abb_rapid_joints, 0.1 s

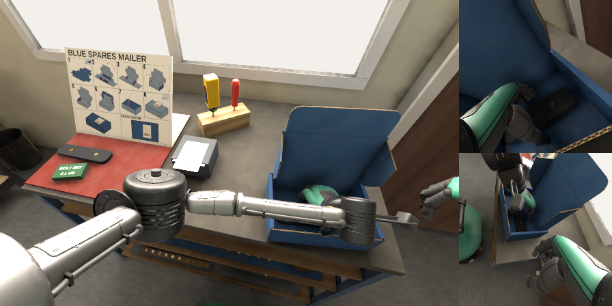R joints 22 111 -39 117 123 -41 -49, 364 -394 897, -12 -12 -98, 66 73 -17, 42, tips 15 18 124, 21 75 126, 4 75 125, -12 76 122, -28 77 109. L joints 62 -7 -91 82 18 -90 93, 406 -181 783, -1 0 -100, -100 -4 1, 85, tips 15 3 125, 21 -97 126, 4 -97 126, -12 -97 122, -28 -97 106. Torso joints 252. Base. Head 8 41. Camera 133 11 1303, 66 10 -74, 14 -99 -2
T_ROB_R: MoveAbsJ [22.1,111.1,-39.3,116.8,122.9,-41.1,-48.7], vmax, fine, tool0;
T_ROB_R: g_MoveTo 42.0;
T_ROB_R: Set_thumb [14.9,18.4,124.1];
T_ROB_R: Set_index [20.9,75.4,125.5];
T_ROB_R: Set_middle [4.0,75.5,125.0];
T_ROB_R: Set_ring [-12.5,75.5,121.7];
T_ROB_R: Set_little [-27.8,77.4,109.3];
T_ROB_L: MoveAbsJ [61.6,-6.8,-91.3,82.2,18.4,-90.0,92.8], vmax, fine, tool0;
T_ROB_L: g_MoveTo 84.8;
T_ROB_L: Set_thumb [15.2,3.3,124.6];
T_ROB_L: Set_index [21.1,-96.5,125.8];
T_ROB_L: Set_middle [3.5,-96.5,125.5];
T_ROB_L: Set_ring [-12.2,-97.5,121.8];
T_ROB_L: Set_little [-27.9,-96.7,106.3];
Set_torso [251.8];
Set_base [0.0,0.0,0.0];
Set_head [8.0,41.3];

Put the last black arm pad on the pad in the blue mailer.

T_ROB_R: g_MoveTo 42.2;
T_ROB_R: Set_thumb [15.0,18.5,124.1];
T_ROB_R: Set_index [21.0,75.5,125.2];
T_ROB_R: Set_middle [3.9,75.8,125.5];
T_ROB_R: Set_little [-27.9,77.5,109.3];
T_ROB_L: MoveAbsJ [62.3,-6.6,-90.3,83.6,19.0,-91.6,92.3], vmax, fine, tool0;
T_ROB_L: g_MoveTo 85.5;
T_ROB_L: Set_thumb [15.3,3.7,124.6];
T_ROB_L: Set_index [21.0,-96.8,125.7];
T_ROB_L: Set_middle [3.6,-97.3,125.5];
T_ROB_L: Set_ring [-12.1,-97.2,121.8];
T_ROB_L: Set_little [-27.8,-97.4,106.3];
Set_base [0.1,0.1,0.0];
Set_head [7.9,41.1];
